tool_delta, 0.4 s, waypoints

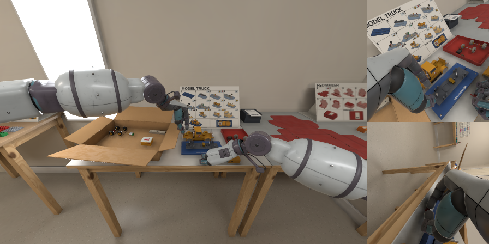R 122 462 481, -22 71 67, -95 0 -31, 0, tips 24 44 133, 27 71 135, 9 54 82. L 5 324 546, 24 96 -11, -43 0 -90, 10, tips 22 -36 153, 23 -79 155, 9 -54 93. Base. Head 0 28. Camera 469, 0 47 88, 100 0 0

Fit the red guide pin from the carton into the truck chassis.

R490499490500500500500t500502499i500497499m500501498 L500500500500500500499t500500500m500500500 B500500500
